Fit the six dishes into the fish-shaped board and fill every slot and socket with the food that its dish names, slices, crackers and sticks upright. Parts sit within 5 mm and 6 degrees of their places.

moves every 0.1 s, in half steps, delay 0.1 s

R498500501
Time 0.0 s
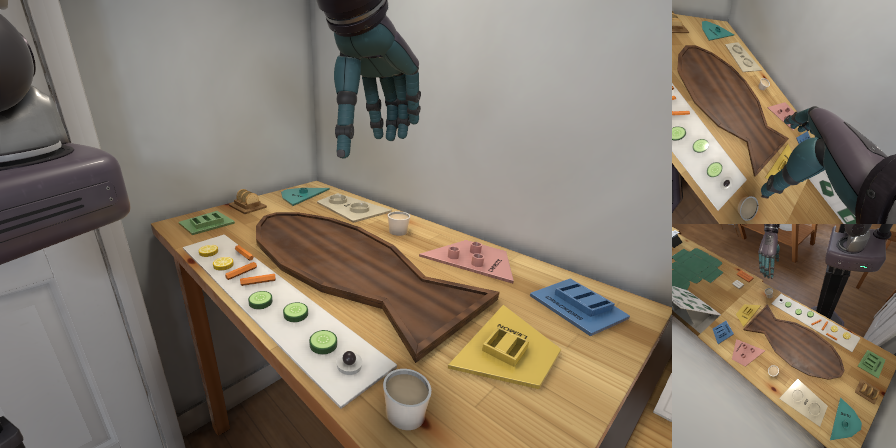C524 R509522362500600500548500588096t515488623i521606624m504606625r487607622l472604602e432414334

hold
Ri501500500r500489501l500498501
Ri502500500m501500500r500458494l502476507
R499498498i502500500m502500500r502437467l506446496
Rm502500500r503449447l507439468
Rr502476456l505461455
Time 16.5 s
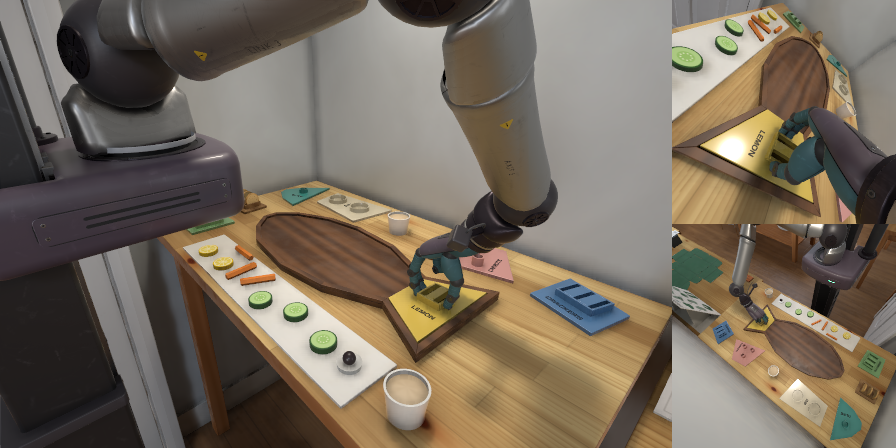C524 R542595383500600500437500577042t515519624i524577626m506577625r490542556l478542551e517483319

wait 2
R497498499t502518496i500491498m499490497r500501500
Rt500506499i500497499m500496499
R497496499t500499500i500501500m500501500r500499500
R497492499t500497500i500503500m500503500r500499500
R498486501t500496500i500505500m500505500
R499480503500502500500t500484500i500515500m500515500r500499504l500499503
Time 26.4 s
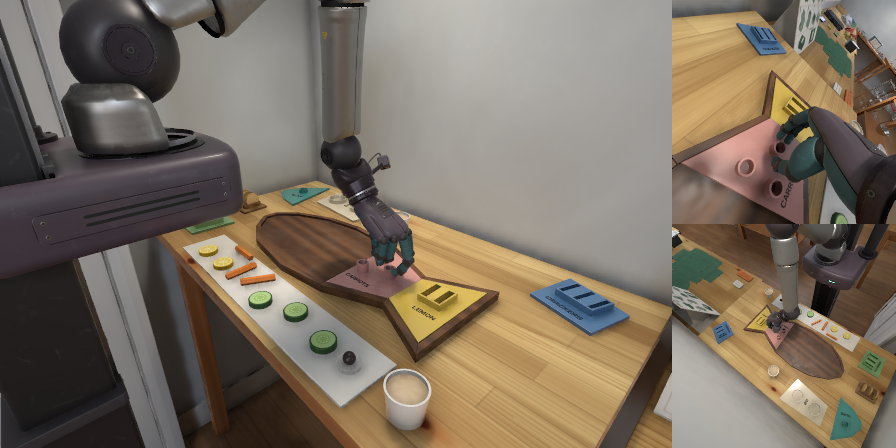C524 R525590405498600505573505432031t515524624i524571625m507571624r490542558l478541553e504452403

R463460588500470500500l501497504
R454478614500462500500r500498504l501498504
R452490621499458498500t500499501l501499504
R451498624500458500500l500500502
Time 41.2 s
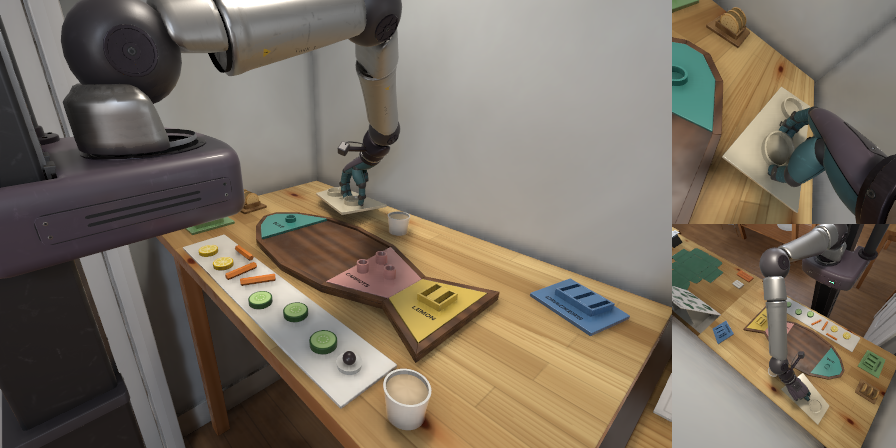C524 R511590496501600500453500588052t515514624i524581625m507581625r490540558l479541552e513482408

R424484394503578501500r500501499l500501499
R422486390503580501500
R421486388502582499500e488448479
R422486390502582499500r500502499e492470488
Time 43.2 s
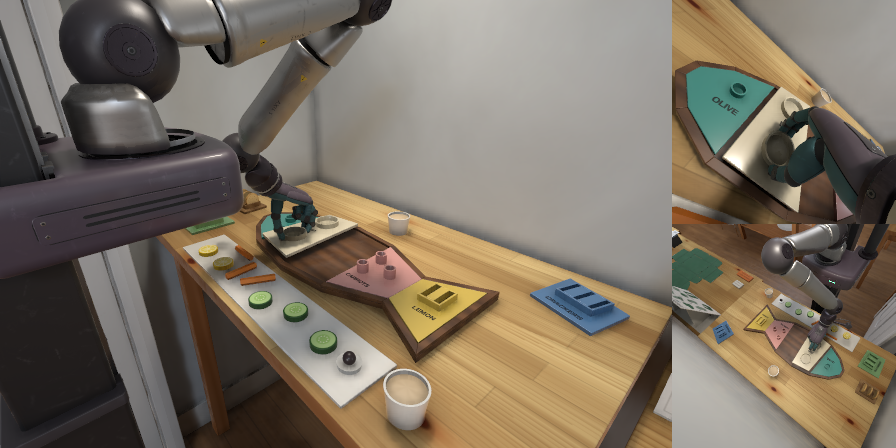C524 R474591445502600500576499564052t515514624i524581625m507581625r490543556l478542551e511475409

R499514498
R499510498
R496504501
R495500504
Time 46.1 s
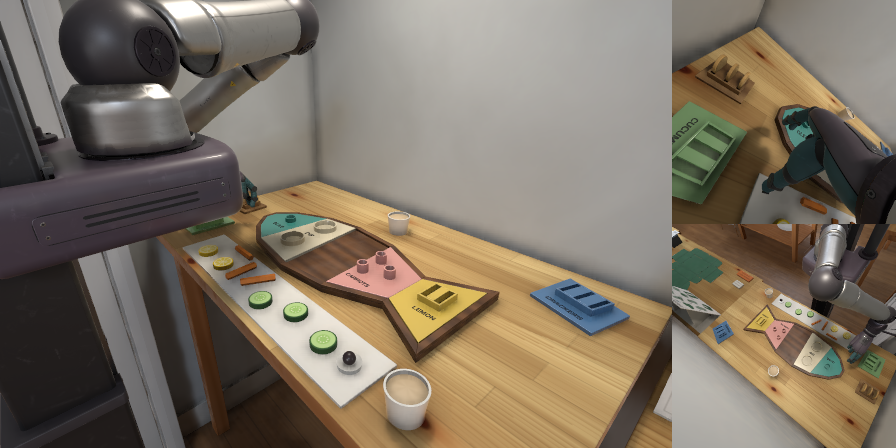C524 R428585473501600499579500561094t515492624i524602626m507601626r490540566l479539559e481484437

R399498557503502501500
R415502548
R433510537
R453520523
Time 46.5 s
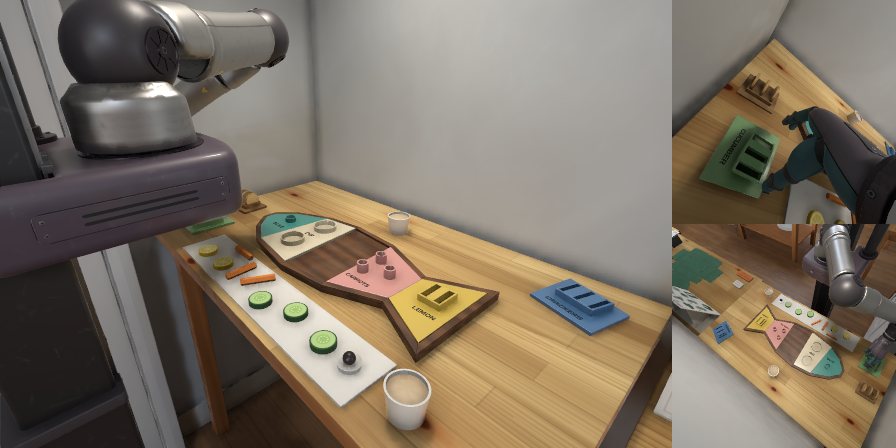C524 R411585483501600500580500560094t515492624i524602626m507601626r490540566l479539559e466489444

R471528515500502500500
R485522505
hold
hold
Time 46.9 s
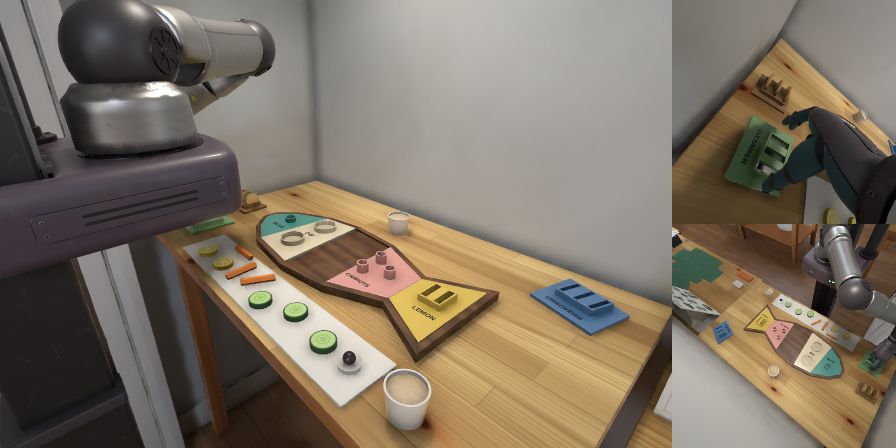C524 R406589485501600500581500559094t515492624i524602626m507601626r490540566l479539559e459493446

R501498497
hold
R501500497
R501514497501498502500
R503528497
R503538497501498502500
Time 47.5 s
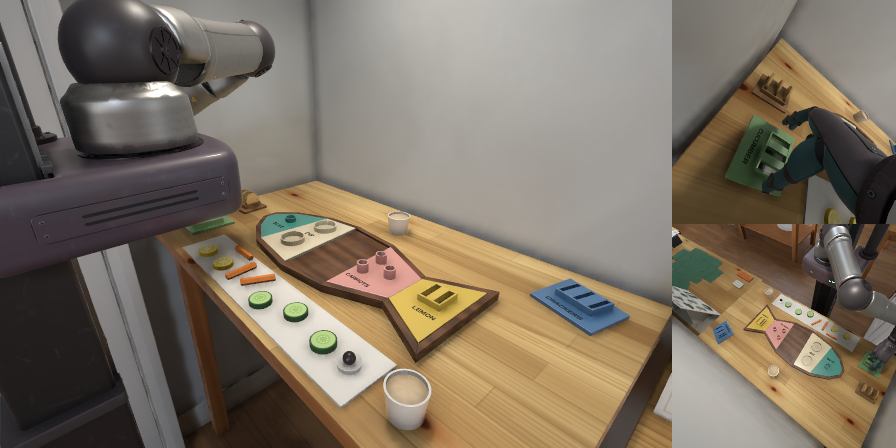C524 R406590485500600500580500559094t515492624i524602626m507601626r490540566l479539559e459494446

R503538497t500502500i500498500
R501528497t500507502i500497501m500497500r500500499
R499518498t500504500i500496500m500496500r499500500
R499510496t500510500i500489500m500489500
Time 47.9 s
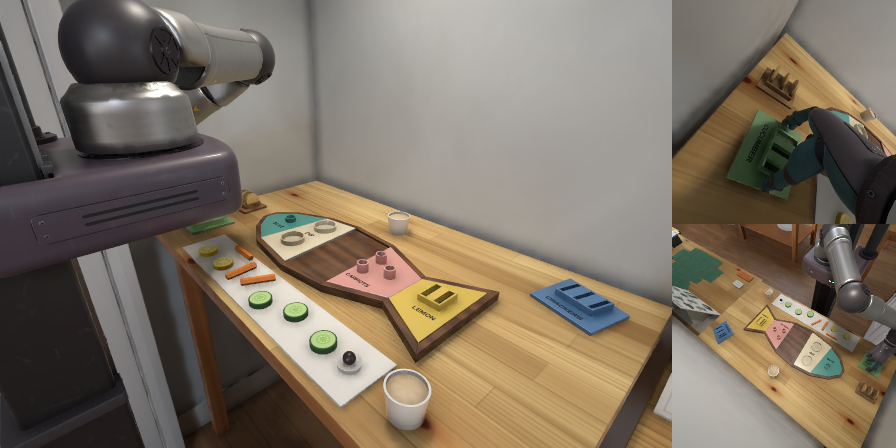C524 R407596486500600500580500560090t515495625i524600626m507601625r490540566l479539559e458497446

Ri500491499m500488500r500500501
Rt499508499i500491499m500490500
Rt499496500i500503500m499500500
Rt500508501i499498501m500497500r500500499
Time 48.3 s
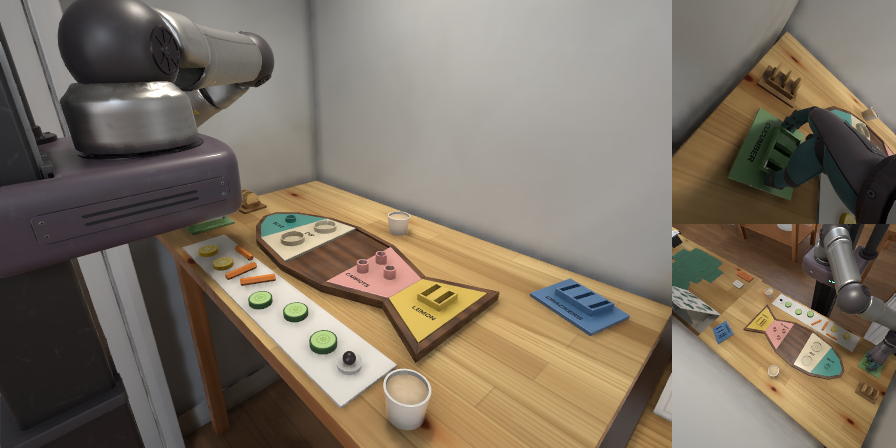C524 R407598485500600500580500560074t515501624i524590625m507590625r490540566l478539559e458498446

Rt501519500i499493500m500493499r500500497l501500497
Rt501527499i499487500m500488499
Rt501524499m500487499r500500497
Rt500524498i499487500m499486498r500500497l501500498
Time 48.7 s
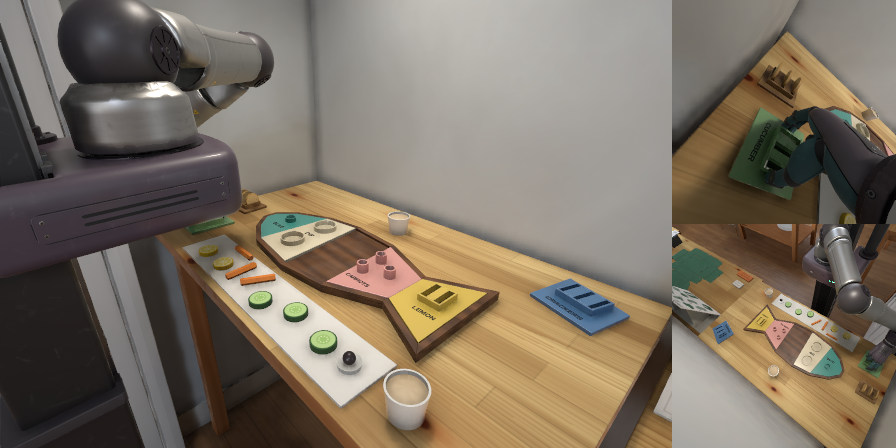C524 R407598485500600500580500560072t515503625i523590626m507590625r490540563l479539557e458498446

Rr500500497l500500498
Rr500500497l500500498
Ri500488500r500500497l500500498
hold
Rm500487499r500501497l500501498
hold
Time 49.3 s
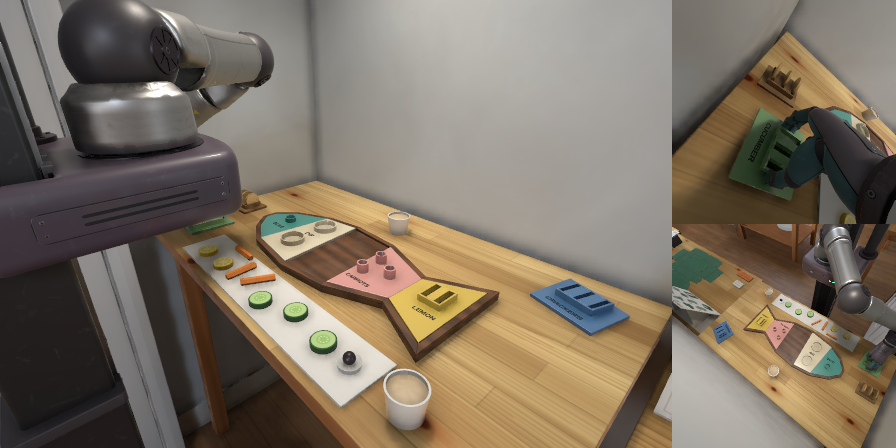C524 R407598485500600500580500560071t515503625i523590626m506589625r490540559l479539553e458498446

hold
R499490498r500501499l500501499
R501478497
R506458494501496502500
R516442486500492500500r499501499l500501499e533462492
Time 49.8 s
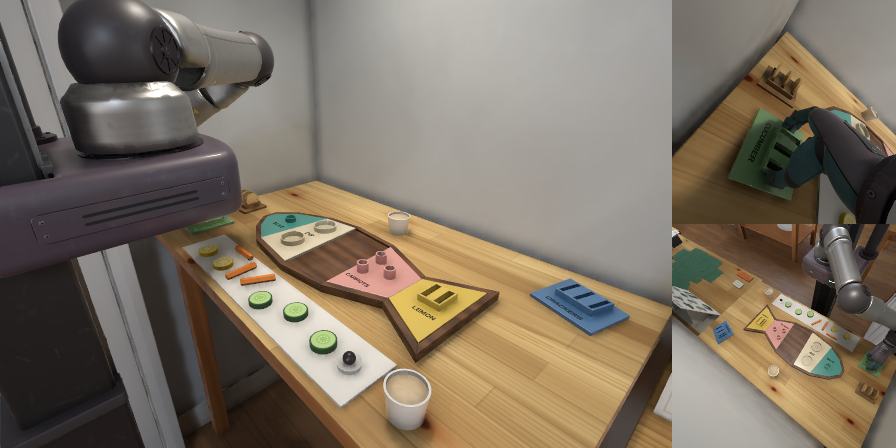C524 R407597485500600500580500560071t515503625i524589626m506589625r490541557l478541551e458498446

R542438468500478500500e562448482
R567450450500464500500e593442469
R591468435500452500500
R601482426500446500500
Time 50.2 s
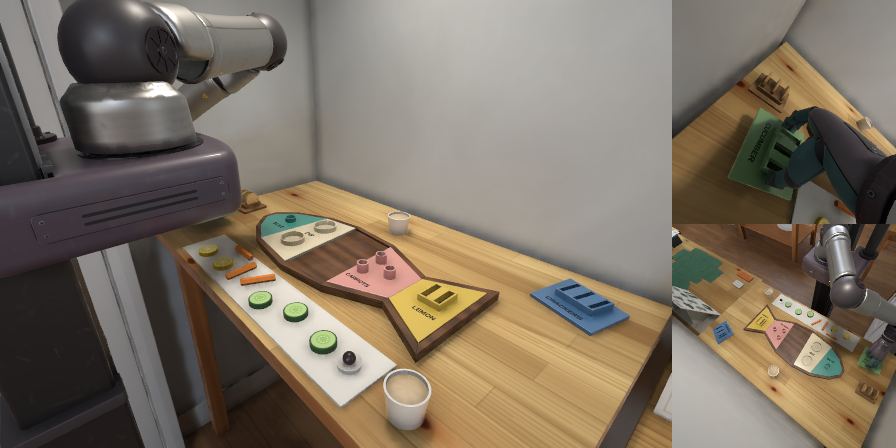C524 R413588481500600500573500569071t515503625i524589626m506589625r490542556l478542551e468489444

R606490422500444500500
R605494420500444500500e613442419
R605494420500444500500e612444404
R603494420500444500500e606446394
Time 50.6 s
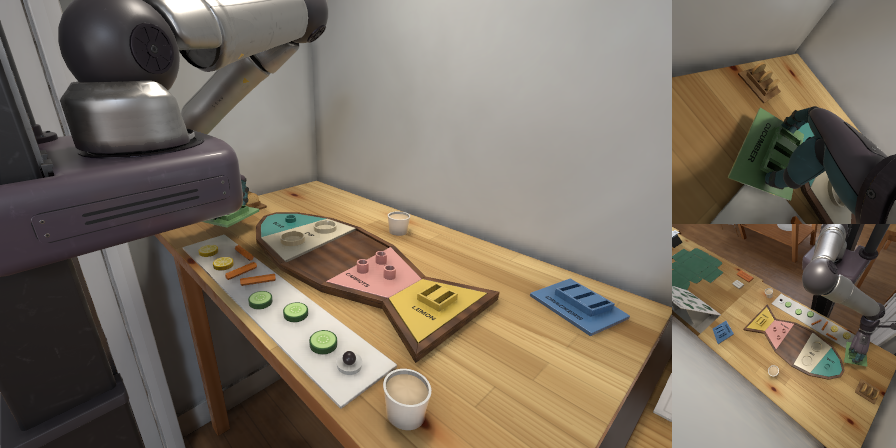C524 R431586469499600500546500589071t515503625i524589626m506589625r490542556l478542551e488478432

R603494420500444500500e600444381
R603494420500444500500e591444369
R605494420500444500500e583448358
R605494420500442500500e572452346
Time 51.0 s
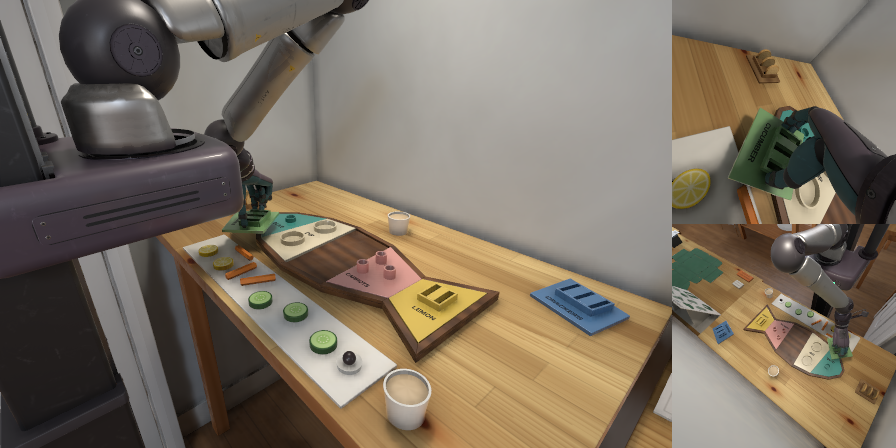C524 R449585456499600500514500599071t515503625i524589626m506589625r490542556l478542551e506469413

R605494420500442500500e563460337
R603494420498442501500e552474331
R606494422498444501500e542488326
R606494422500444500500
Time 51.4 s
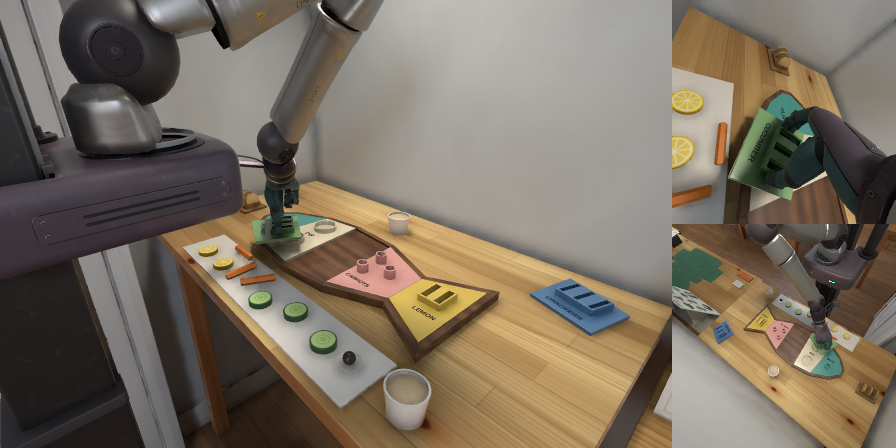C524 R467585442500600500479500598071t515503625i524589626m506589625r490542556l478542551e518462385

R602496423500446500500
R593496428500450500500
R576502441498460501500
R558510454498468501500
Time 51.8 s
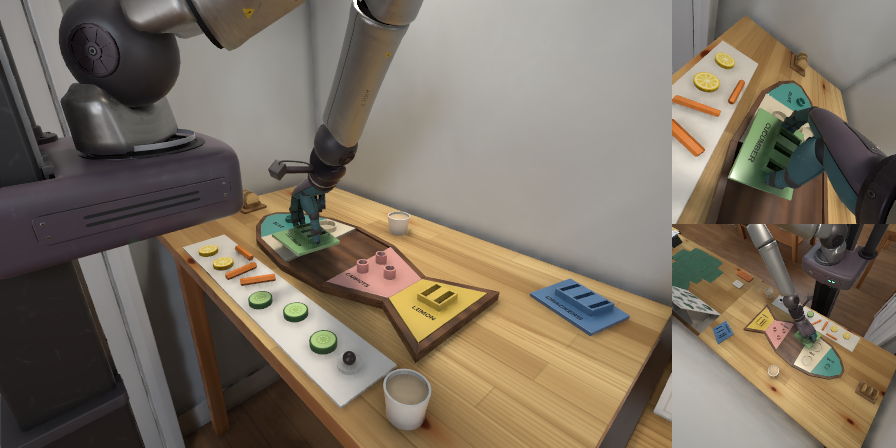C524 R483584431500600500452500588071t515503625i524589626m506589625r490542556l478542551e522463357

R537522472498478501500e509542459
R520530484e511544477
R506522494500494500500e508530493
R501510497e504512499
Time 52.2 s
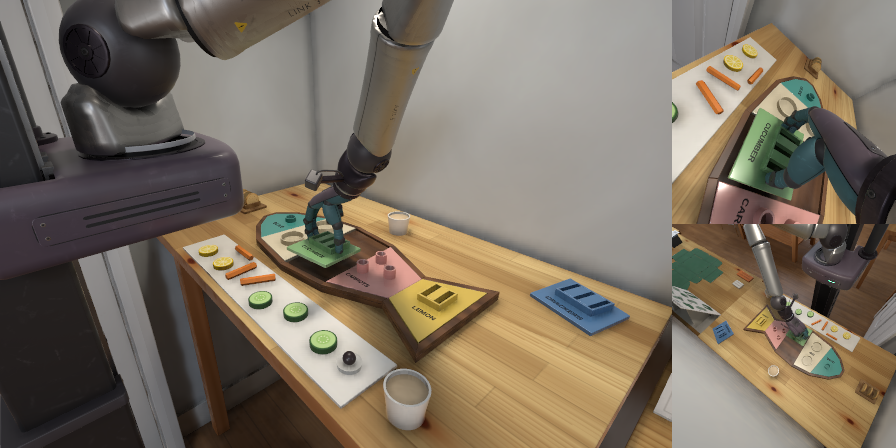C524 R494588423500600499436501577071t515503625i524589626m506589625r490542556l478542551e524470347

Re501502502
hold
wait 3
R497498499
R496498499
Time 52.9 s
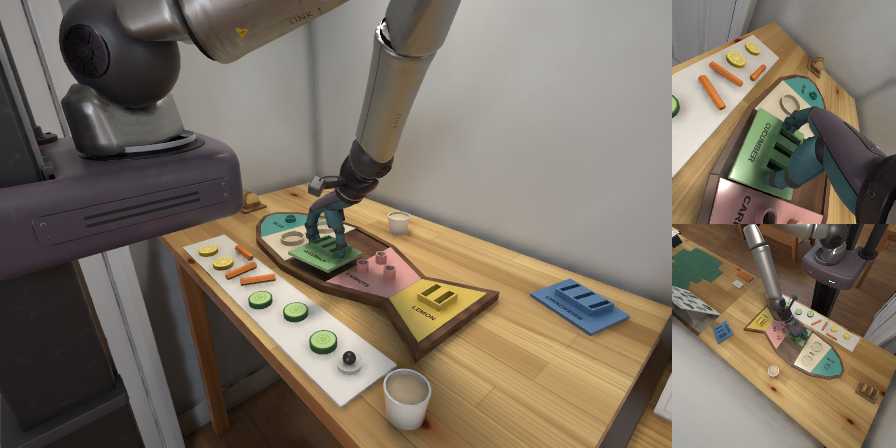C524 R494590423500600499435501576071t515503625i524589626m506589625r490542556l478542551e524472347

hold
hold
Rt502525499r500501500
hold
hold
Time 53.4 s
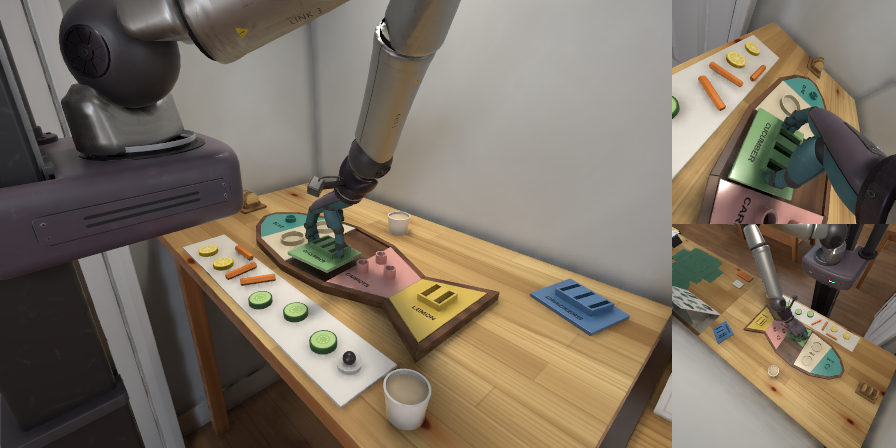C524 R494590423500600499435501576071t515503625i524589626m506589625r490542556l478542551e524472347

R498504501503502501500
R497510499
R497516499
R497516499502502499500
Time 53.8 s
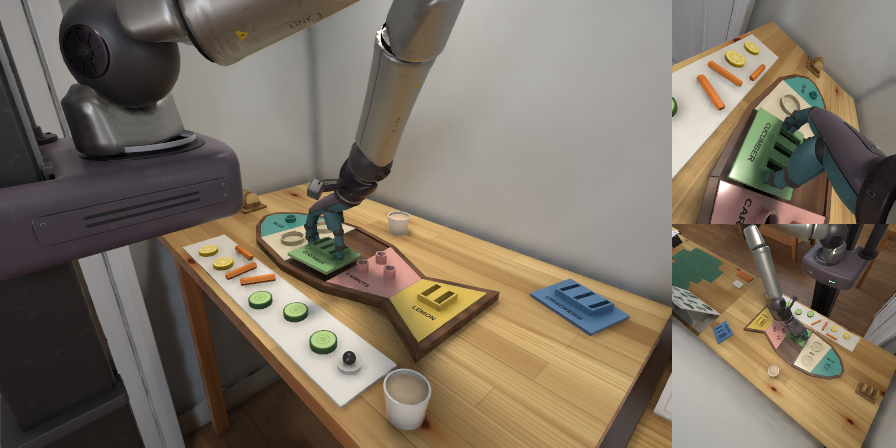C524 R494591423499600500436499577071t515503625i524590626m506589625r490543556l478542551e525473346

R497516499
R497512497
R496506495
R494502494
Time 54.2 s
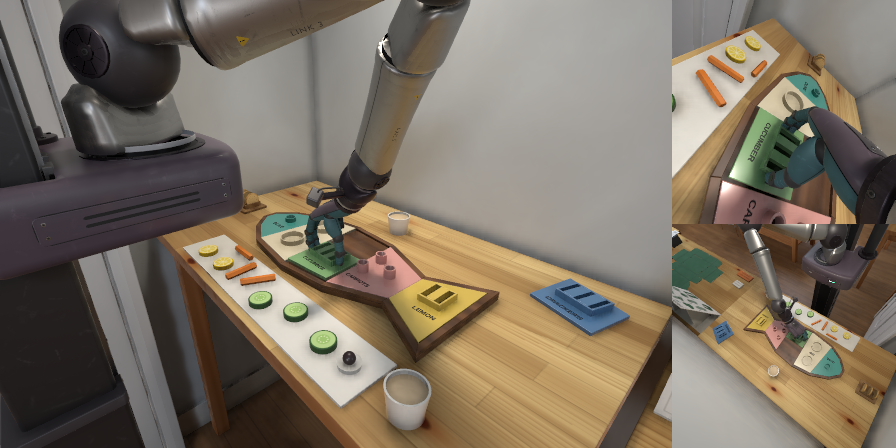C524 R493594423500600501436499577071t516503625i524590626m506589625r490543556l478542551e525476346

R492498495
R492498495
R494500496
hold
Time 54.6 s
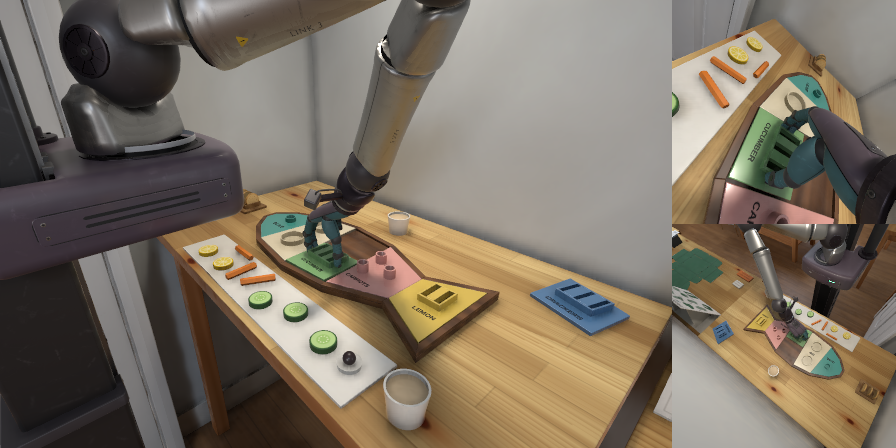C524 R492594422500600501436499577071t516503625i524590626m506589625r490543556l478542551e525476346

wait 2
Rt500519500i499491500m500490499
Rt500506500i500497500m500497500
R499496498t500499500i500501500m500501500
R499492498t500497500i500503500m500503500
R497486499t500496500i500505500m500505500
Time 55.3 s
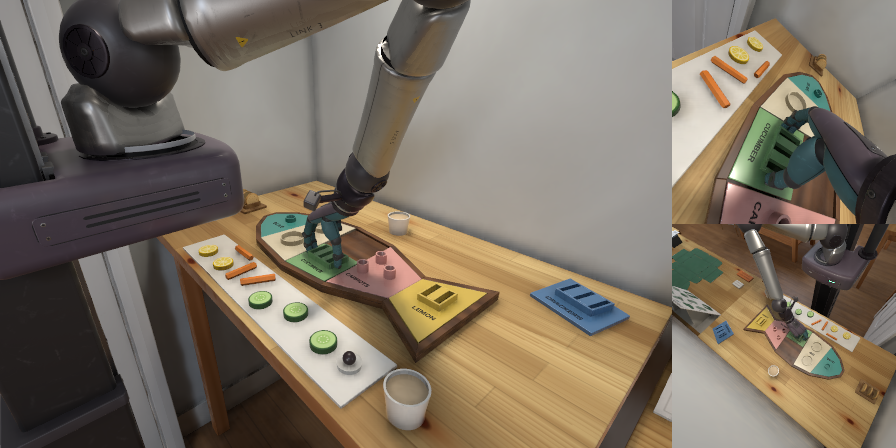C524 R492595422500600501436499577074t515501624i524590625m506590625r490543556l478542551e525477346

R499480498t500503501i500499500m500498500r500497510l501497509
R508462497500504500500t500515500i500492500m500492499r500498508l501497507
R521446493500510500500t501525499i499487500m500487499r500499504l501499503
R551446482500524500500t500498499i500501500m499500500r500500503l500500503
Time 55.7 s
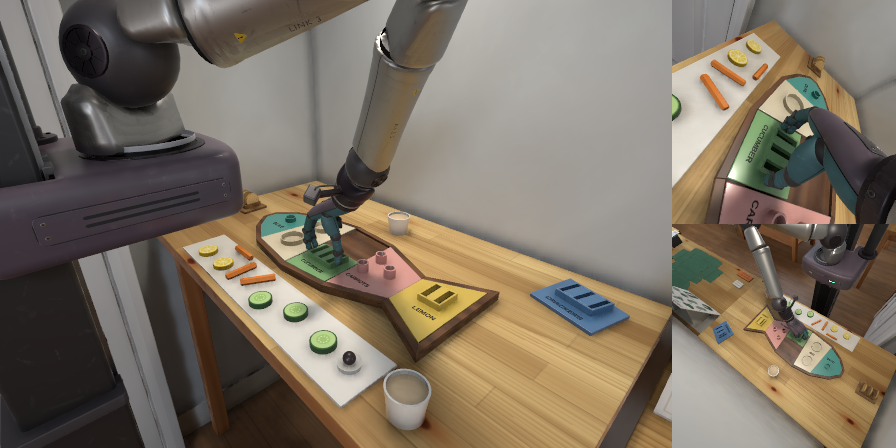C524 R493591422500600501437499577071t515504625i524590626m506590625r490540563l479539557e525474345

R582460473500538500500t500491500i500504500m500505501r500500502l500500502
R608480463500550500500l500500502
R620492461500556500500r500500501l500500501
R624498460500560500500
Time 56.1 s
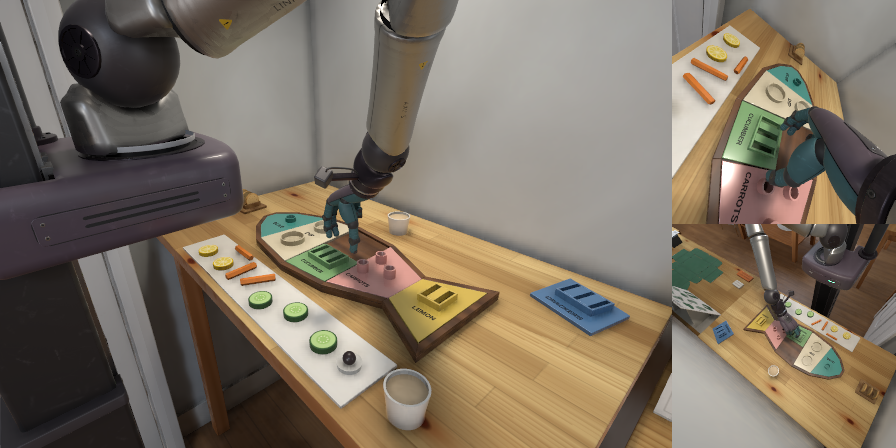C524 R505584418500600501453499588069t515505625i523589626m506589626r490540565l478539559e520468335

R624498460500560500500
R624498460500560500500
R624498460499560498500
R624498460499560498500
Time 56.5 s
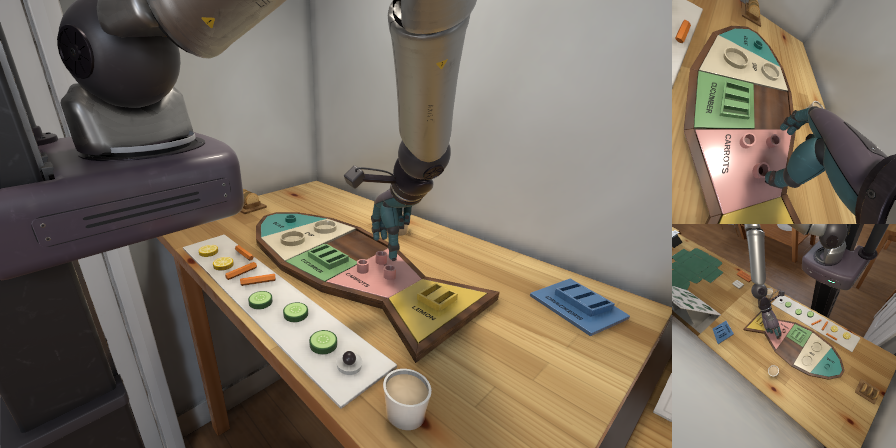C524 R527584411499600501487499599071t515504625i523589626m506590626r490540566l478539560e517468326

R624498460499558498500
R623498458500558500500
R624498460499558498500
R624498460499560498500
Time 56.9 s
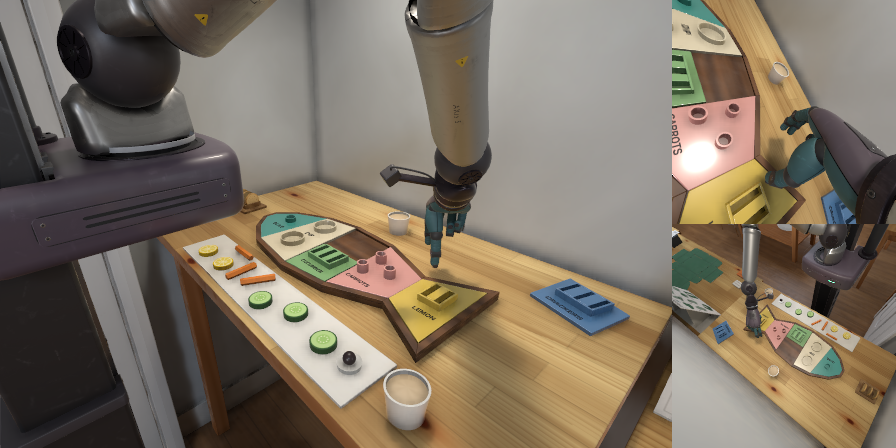C524 R549584404500600501523499597071t515504625i523589626m506590626r490540566l478539560e516467325

R622498460499560498500
R622498460499560498500
R622498460499560498500
R624496460499558498500
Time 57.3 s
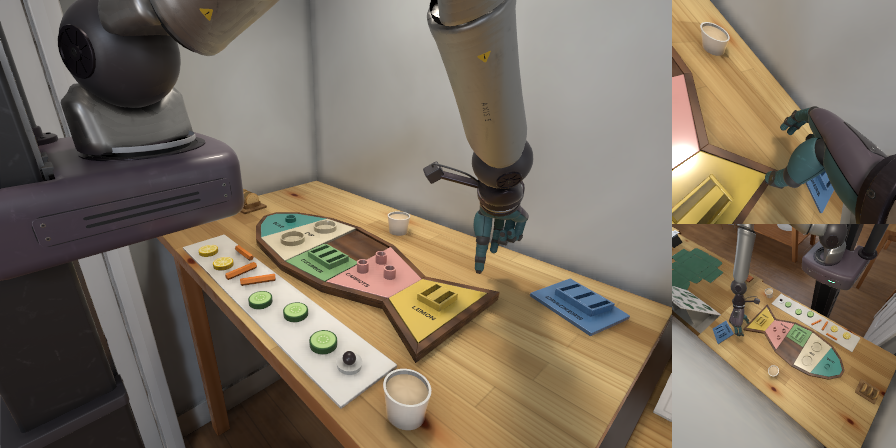C524 R571584397500600501556500583071t515504625i523589626m506590626r490540566l478539560e518466330

R622496460499558498500
R620498461499558498500
R612500464499554498500
R595504470499546498500
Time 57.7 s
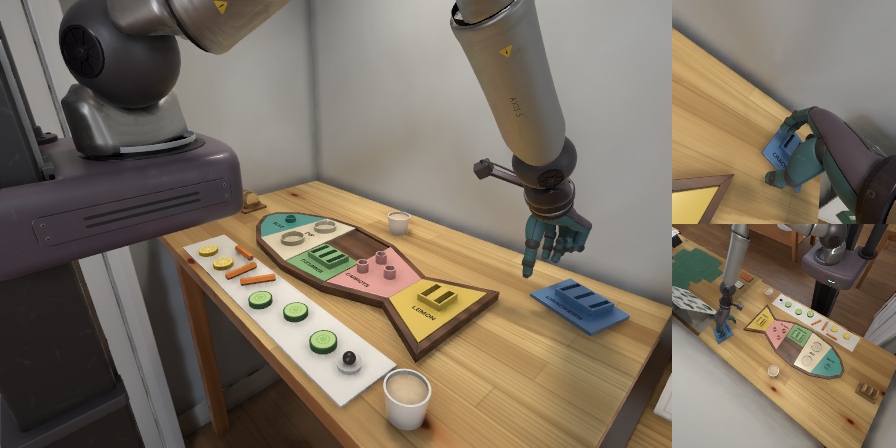C524 R593584390500600501581500558071t515504625i523589626m506590626r490540566l478539560e521466342

R577510477499538498500
R550522486499526498500
R529532492500516500500
R511526496
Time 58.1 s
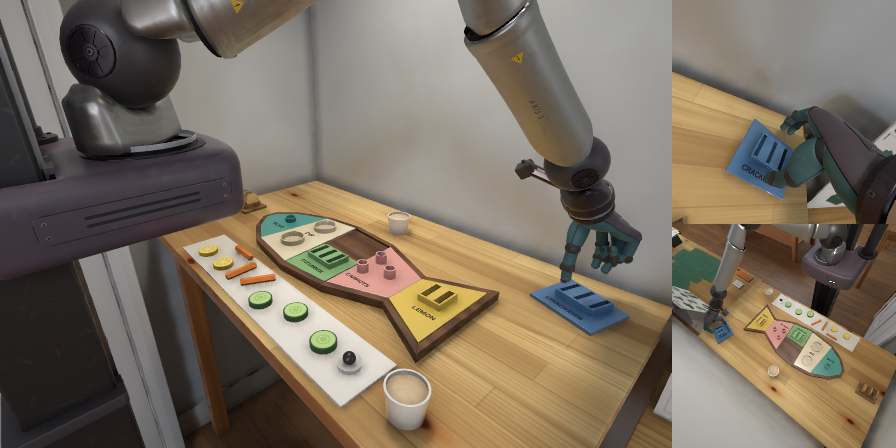C524 R608586385500600501593499537071t515504625i523589626m506590626r490540566l478539560e525470355

hold
hold
hold
hold
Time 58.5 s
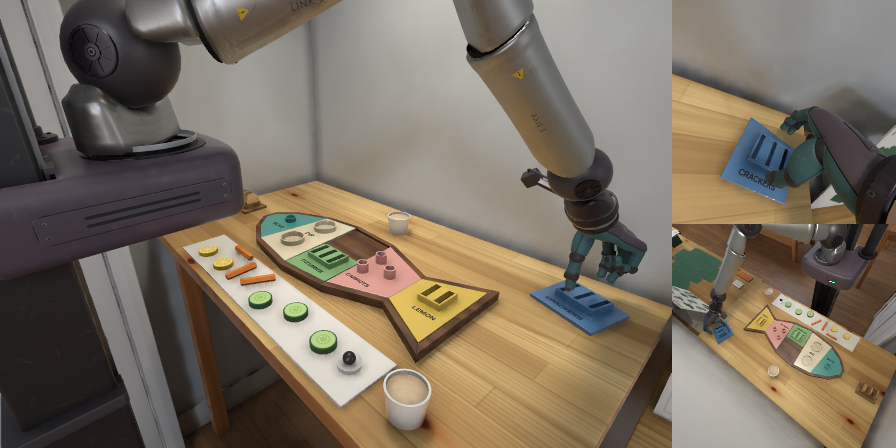C524 R610589385500600501594500534071t515504625i523589626m506590626r490540566l478539560e526473357

hold
R496514499497498499500
R496530499
R496542499
R496538501t500503500i500498500m500497500
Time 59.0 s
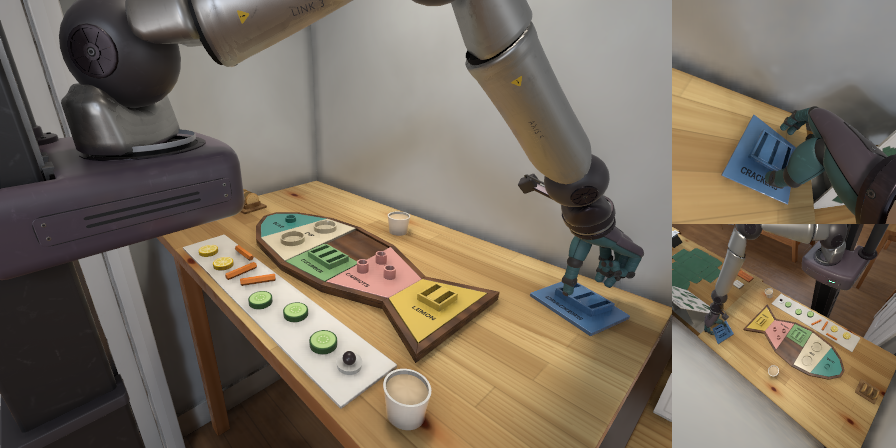C524 R609592385500600500594500534071t515504625i523589626m506590626r490540566l478539560e526475357

R496530499
R498518501t500508500i500492500m500491500
Rt500509500i500489500m500488500
R498504501t500509500i500489500m500488500
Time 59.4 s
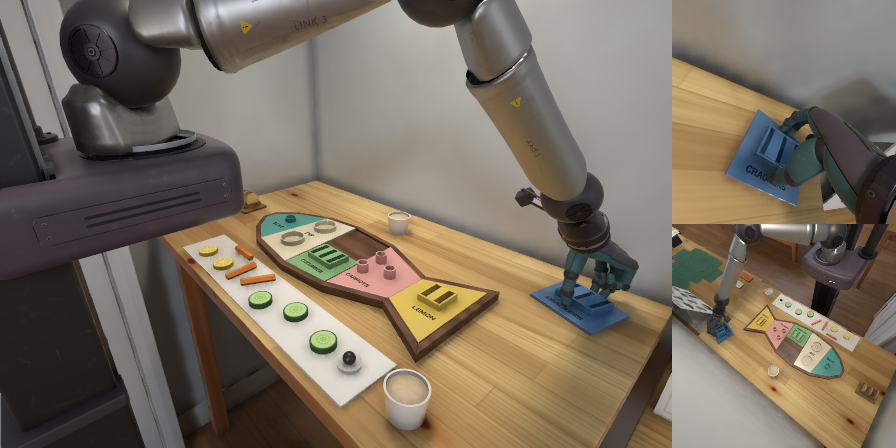C524 R609598385501600500594500534060t515509625i523584626m506584626r490540566l478539560e527480356

Rt500509500i500495500m500494500
Rt500502500i500499500m500498499
Rt500512498i500496499m500495498r500500498l501500498
Rt501521496i499491498m500490497r500500497
Rt501523496i499490498m500489497l501501497
R497498499t502525495i499486498m499485496r500500497
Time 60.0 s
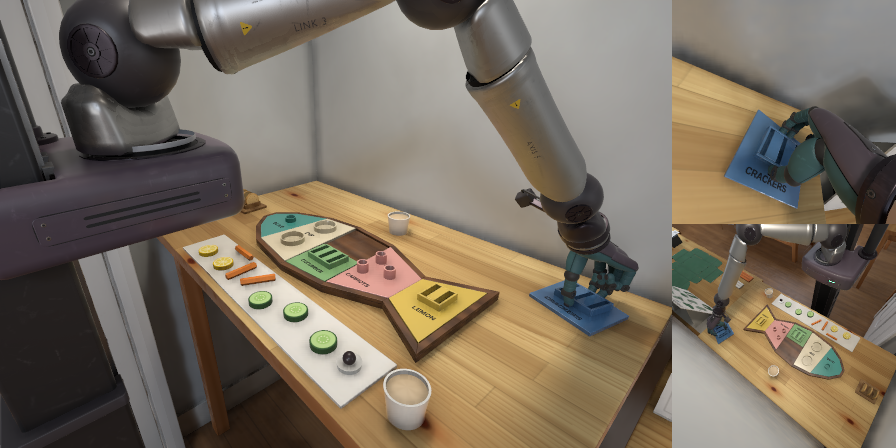C524 R609598385500600499594500534049t515514624i523578625m507578625r490540564l479539558e527480357

R497490499r500500497l501500498
R496478499l500500498
R496456501t501525495r500500497l500500498
R491432505
R468418518500498500500t501526495m500487497r500501497l500501498
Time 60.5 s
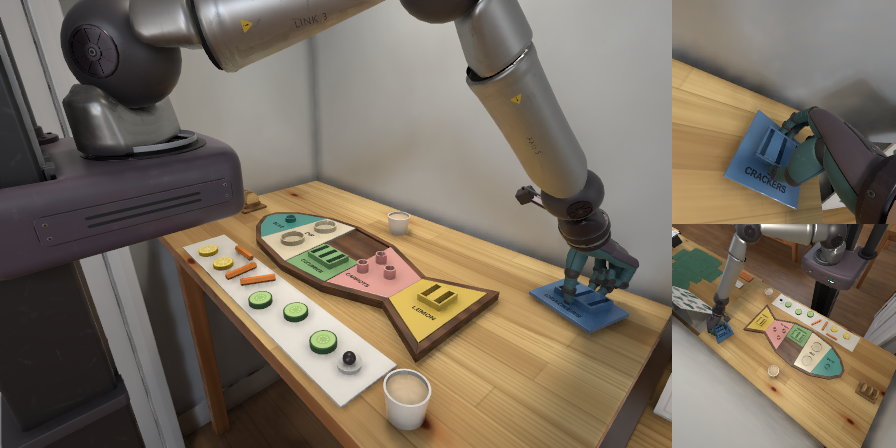C524 R609595385500600500594500535048t516514624i523577625m506577625r490540560l479540555e527478356

R438418535500494500500
R412438551499490498500
R395462561501488497500r500501498l500501498
R388482566501488497500
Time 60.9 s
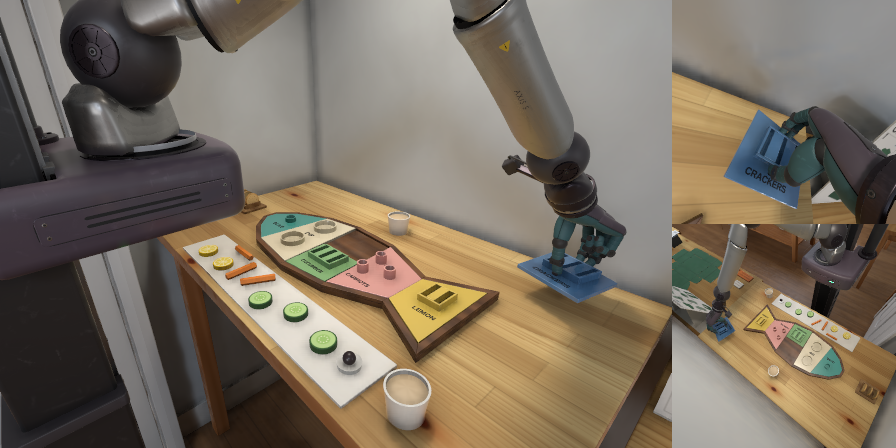C524 R601583390501600500593499537048t515514625i524577625m506577625r490541558l478541553e522463358

R386490567502488499500e481460507
R386494567502488499500r499502499
R384496567502488499500
R383498565501488497500
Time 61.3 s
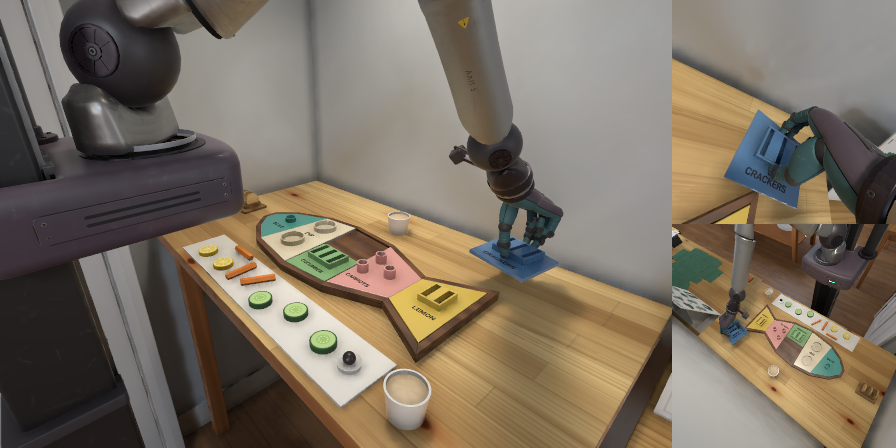C524 R582581402503600501590497544048t515514625i524577625m506577626r490542556l478542551e519455358

R384498567499488498500
R384498567501488497500
R384498567502488499500
R385498565502488499500e491492539
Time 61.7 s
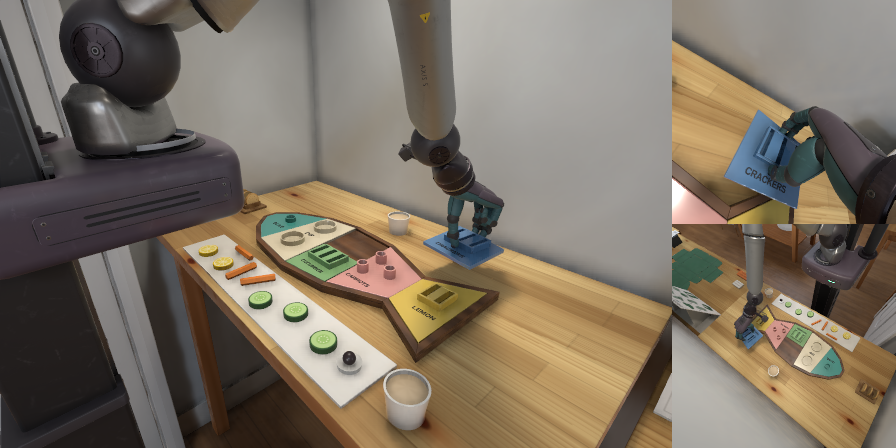C524 R564581412504600501587496549048t515514625i524577625m506577626r489543556l478542551e516451364

R385498565502488499500e491494546
R386496567501488497500e491498552
R386496567501488497500
R386496567501488497500
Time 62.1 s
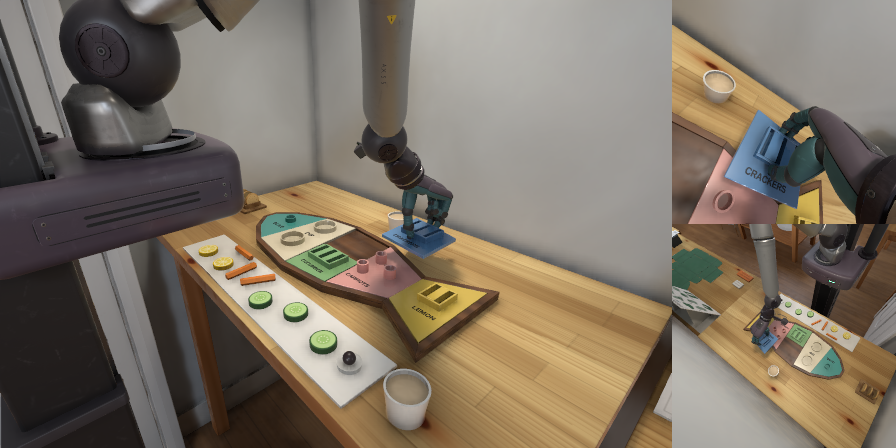C524 R542581425505600503583494556048t515514625i524577625m506577626r489543556l478542551e515450371

R387500564502488499500
R397504556502490499500
R411512549500490500500e495524557
R434520534500492500500e502532546
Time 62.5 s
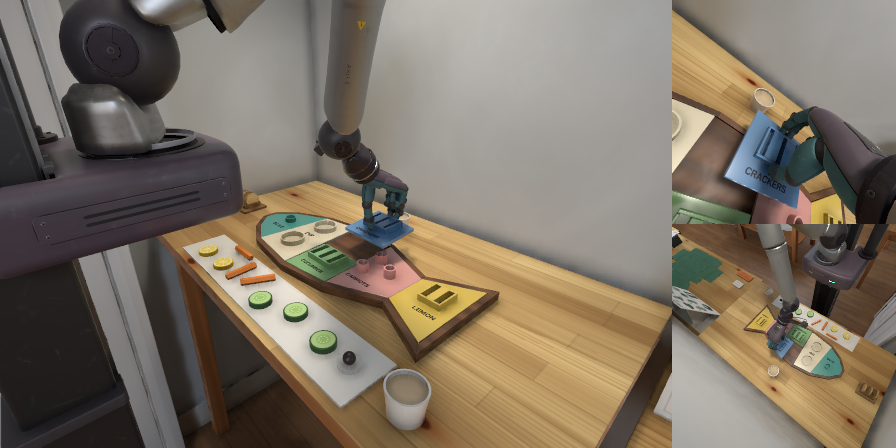C524 R523581437506600504579492561048t515514625i524577625m506577626r489543556l478542551e513451383

R454526525
R473532514
R486534507
R494526500
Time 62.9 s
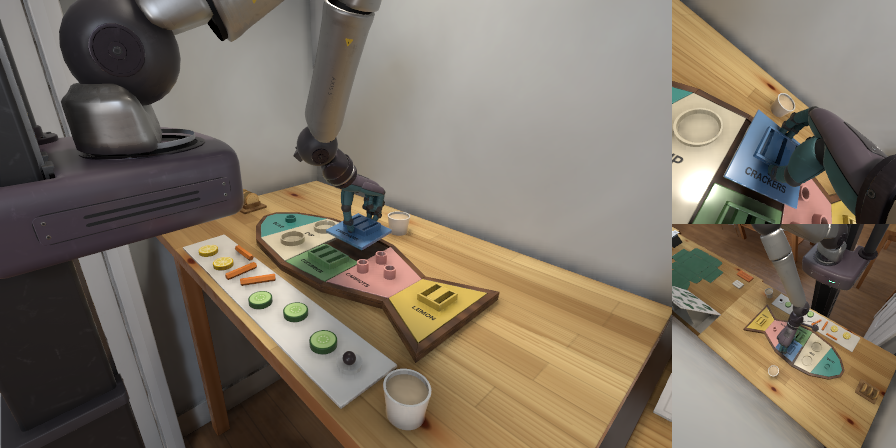C524 R513586442506600504576492564048t515514625i524577625m506577626r489543556l478542551e513456390

hold
hold
hold
hold
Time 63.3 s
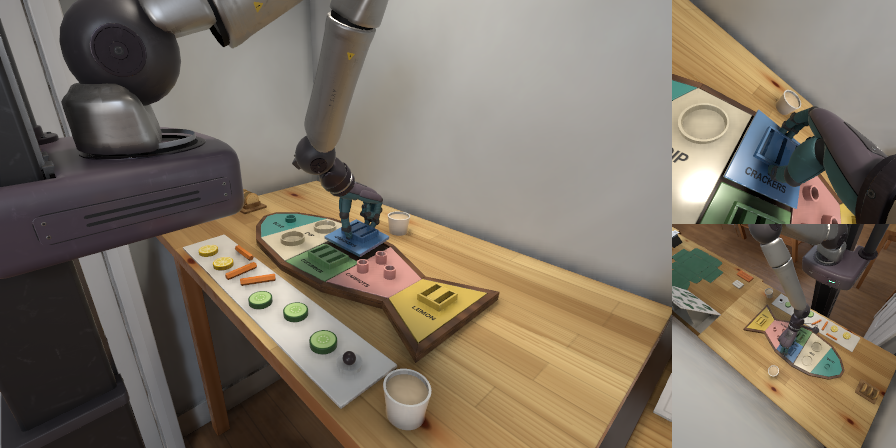C524 R513589442506600504576492564048t515514625i524577625m506577626r489543556l478542551e515460392

hold
hold
R501496497
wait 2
R501504497501498497500
R501510497
R501516496
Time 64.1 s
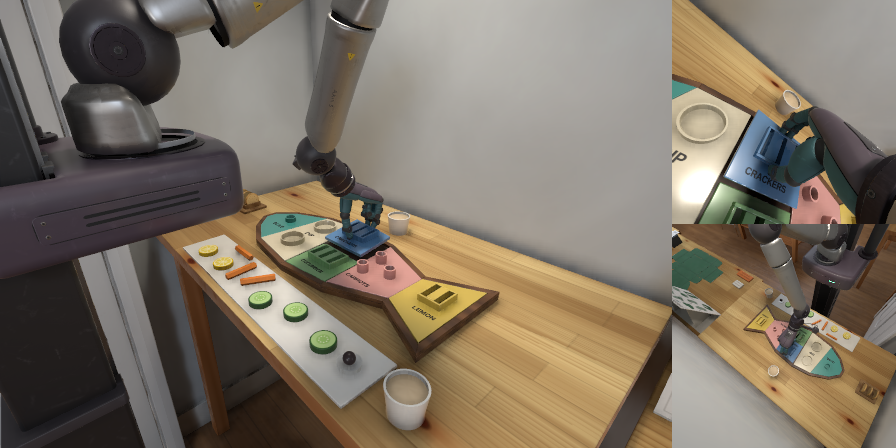C524 R513590442507600505576492565048t515514625i524577625m506577626r489543556l478542551e515460391

R499514496
R496510495
R494504494
R496504495497500503500
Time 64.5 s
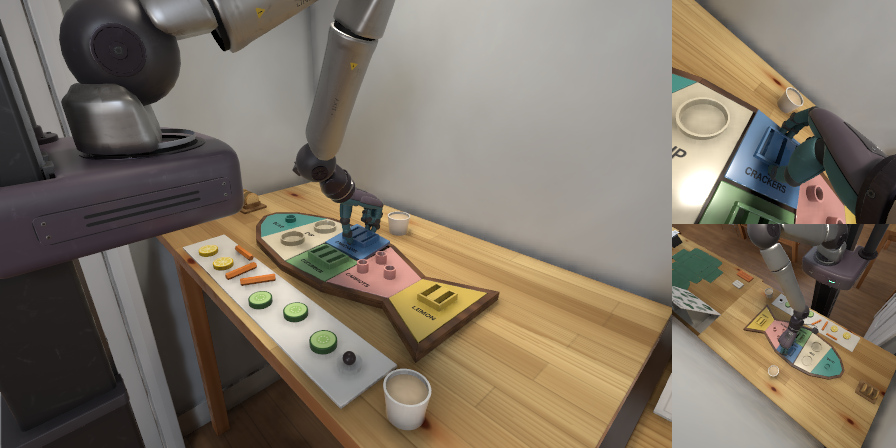C524 R513593442507600505576491565048t515514625i524577625m506577626r489543556l478542551e516464392

R499506498492500507500
R503508501490500508500
R503506503492500507500
R501502502496500506500
